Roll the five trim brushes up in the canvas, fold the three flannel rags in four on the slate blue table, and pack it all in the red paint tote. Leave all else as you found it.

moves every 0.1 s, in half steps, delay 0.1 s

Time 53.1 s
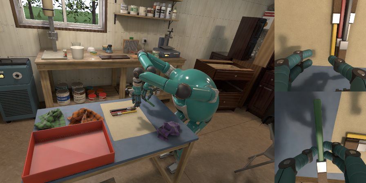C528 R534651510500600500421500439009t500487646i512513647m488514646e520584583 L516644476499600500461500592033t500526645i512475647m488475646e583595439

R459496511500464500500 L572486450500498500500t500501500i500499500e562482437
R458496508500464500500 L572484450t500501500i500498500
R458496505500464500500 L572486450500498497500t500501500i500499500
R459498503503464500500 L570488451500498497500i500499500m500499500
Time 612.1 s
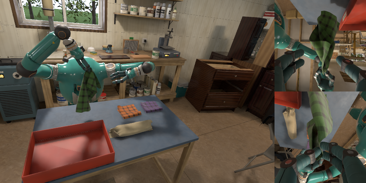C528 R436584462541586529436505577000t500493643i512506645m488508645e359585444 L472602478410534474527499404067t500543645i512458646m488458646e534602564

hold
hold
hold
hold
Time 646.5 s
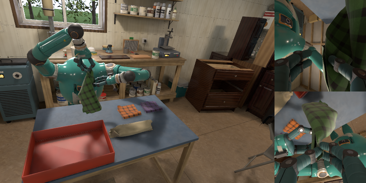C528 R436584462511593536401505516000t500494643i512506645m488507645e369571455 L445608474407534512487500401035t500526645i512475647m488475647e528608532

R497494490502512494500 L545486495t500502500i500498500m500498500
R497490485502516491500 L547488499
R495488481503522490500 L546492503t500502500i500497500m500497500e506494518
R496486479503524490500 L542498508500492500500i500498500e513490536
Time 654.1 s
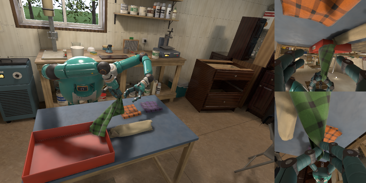C528 R483625464534588533423506563000t500494643i512506645m488507645e391590455 L501640490441547435574500433068t500543645i512458647m488458647e524592598

hold
hold
hold
L503500492500506500500t500498500i500501500m500501500
L505498484500512500500t500494500i500504500m500504500
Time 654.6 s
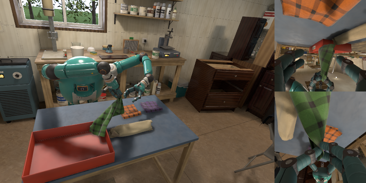C528 R483625464534588533423506563000t500494643i512506645m488507645e391590455 L501640490441547435574500433068t500543645i512458647m488458647e524592598

L505498474501518498500t500498500i500502500m500502500
L506498467501522498500t500491499i500508499m500508499
L507498462503524500500t500497500i500503500m500503500
L507498462503526500500t500495500i500504500m500504500
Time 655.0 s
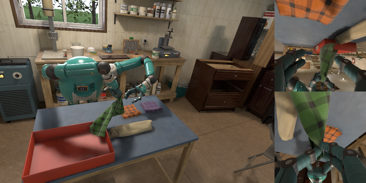C528 R483625464534588533423506563000t500494643i512506645m488507645e391590455 L503640485433548443565499424060t500538645i512462647m488462647e529596589

L506498464501526498500t500488498i500509499m500509499
L504500465501524498500t500496500i500505500m500505500
L502502466501524498500t500500501i500501500m500501500
L499506463500526497500t500496500i500504500m500504500
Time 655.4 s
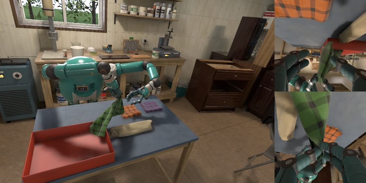C528 R483625464534588533423506563000t500494643i512506645m488507645e391590455 L504639478424550458549500413042t500528644i512469646m488469646e534604574

L494508459500528497500t500498500i500503500m500503500
L491512460501526498500t500495499i500504499m500504499
L489514463502526497500t500489497i500509498m500509498
L487516464501526496500t500500501i500501500m500501500
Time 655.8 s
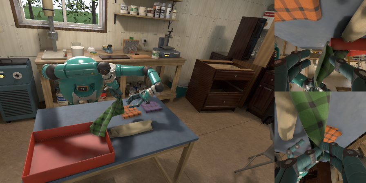C528 R483625464534588533423506563000t500494643i512506645m488507645e391590455 L503641470418551474530500405038t500527645i512472646m488472646e535611557

L488512470500522497500t500496500i500504500m500504500
L493508479500516500500t500504502i500500502m500500502
L497506490t500496499i500503500m500503500
Lt500502501i500500501m500500501
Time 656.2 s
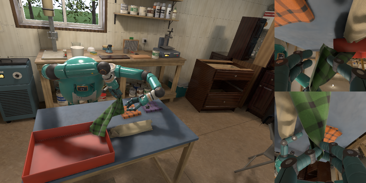C528 R482625464534588533423506563000t500494643i512506645m488507645e391590455 L501644464416553488514500401029t500523645i512476646m488476646e533616542

hold
L500498500t500503501
hold
hold
L496502499
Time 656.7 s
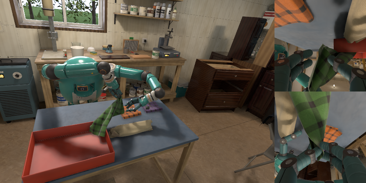C528 R483625464534588533423506563000t500494643i512506645m488507645e391590455 L501644463416553489513500401031t500525645i512476647m488476647e533616542

L490506500
L486510499
L483512499t500499500i500501500m500501500
L478514498
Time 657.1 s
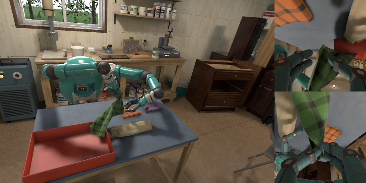C528 R483625464534588533423506563000t500494643i512506645m488507645e391590455 L499645463416553489513500401032t500525645i512476647m488476647e533616542

L478514498
L481514498i500501500m500501500
L481514498e500496500
L483510499
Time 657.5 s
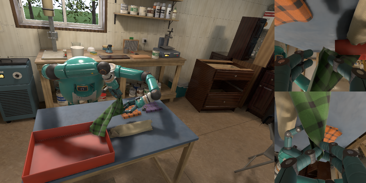C528 R482625464534588533423506563000t500494643i512506645m488507645e391590455 L495648463416553489513500401030t500524645i512477647m488477647e533617542

L487506500
hold
L498502499
Lt500496500i500505500m500505500
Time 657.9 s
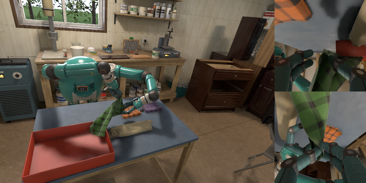C528 R483625464534588533423506563000t500494643i512506645m488507645e391590455 L492650462416553489514500401029t500524645i512478647m488478647e533617543

L500500500t500495500
Lt500495500i500506500m500506500
Lt500495500i500506500m500506500
Lt500495500i500506500m500506500
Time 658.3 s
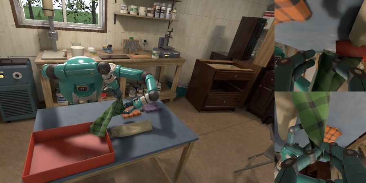C528 R483625464534588533423506563000t500494643i512506645m488507645e391590455 L492650462416553489514500401019t500519645i512483647m488483647e533617542

Lt500495500i500506500m500506500
Lt500495500i500506500m500506500
Lt500495500i500506500m500506500
Lt500495500i500506500m500506500
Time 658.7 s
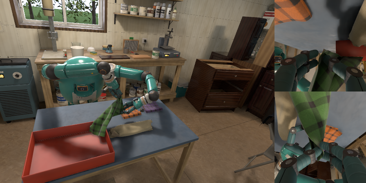C528 R483625464534588533423506563000t500494643i512506645m488507645e391590455 L492650462416553489514500401007t500513645i512489647m488489647e533617542

Lt500495500i500506500m500506500
Lt500495500i500506499m500506499
Lt500495500i500506499m500506499
Lt500494499
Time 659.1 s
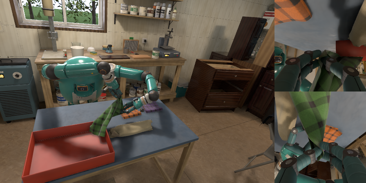C528 R483625464534588533423506563000t500494643i512506645m488507645e391590455 L492650462416553489514500401000t500509646i512495648m488495648e533617542

Lt500490495i500509496m500509496
Lt500481490i500516492m500516492
Lt500474484i500522488m500522488
Lt500475485
Lt500476486
hold
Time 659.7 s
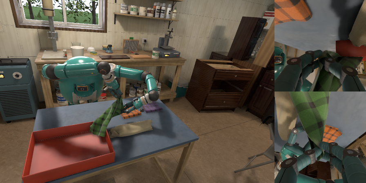C528 R483625464534588533423506563000t500494643i512506645m488507645e391590455 L492650462416553489514500401000t500506645i512497647m488497647e533617542

hold
R494492498501502498500 L499488502500498497500
R487482497 L496476505
R479470494504504495500e472482490 L495460506500494497500
R473462492505506494500 L492450507500492497500
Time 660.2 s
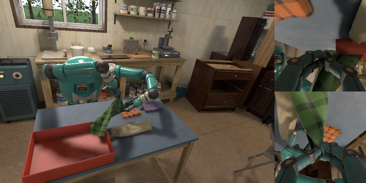C528 R480622464536587534424506565000t500494643i512506645m488507645e387588453 L491645463417554487516500401000t500506645i512497647m488497647e533614545

R471460492505506494500 L491444508500492497500
R471462495505506497500 L490446510501494498500
R472464493505506497500 L490446510501492498500
R472464493505506494500 L490446510500492497500
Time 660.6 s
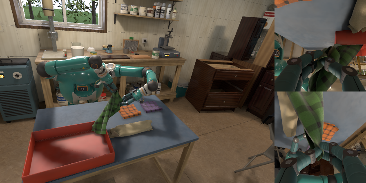C528 R475614462540585535427506568000t500494643i512506645m488507645e381586451 L489635465419555483521500402000t500506645i512497647m488497647e534610548

R471464495505506494500 L488444509501492496500
R472464496505508494500 L487446510501492496500
R472466496505508494500e459486493 L487446510501492493500
R471468498505506494500 L487446510501492488500
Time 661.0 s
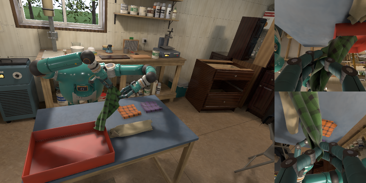C528 R468606461547581536432507573000t500494643i512506645m488507645e371583448 L486622467422559477528499404000t500506645i512497647m488497647e534604553

R471468498505506494500 L484446510501492486500
R473470499506506492500 L484448510501492486500
R472470500506506492500 L481446511502492484500
R472470500506506492500 L481446511502492484500
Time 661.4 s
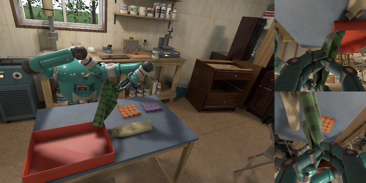C528 R463599461552577536435508576000t500494643i512506645m488507645e365582447 L484612469430566474533498406000t500506645i512497647m488497647e533599553

R472468500505506491500 L479446511501492486500
R470472502505506491500 L479448511501492486500
R472472503506506492500e459492501 L477448510502494484500
R472472503506506492500 L477448510502494484500e484464485
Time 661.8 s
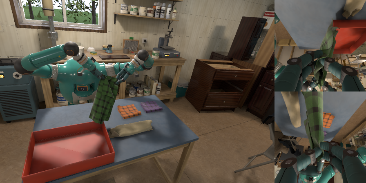C528 R457593461559572537440509579000t500494643i512506645m488507645e356582445 L479601472440574471538495408000t500506645i512497647m488497647e531594552

R472472503506506492500 L477448510501492486500
R472476503506506492500 L477450510501492486500
R473478505506506492500 L475450509502492484500
R473478505505508491500 L474450507502494481500
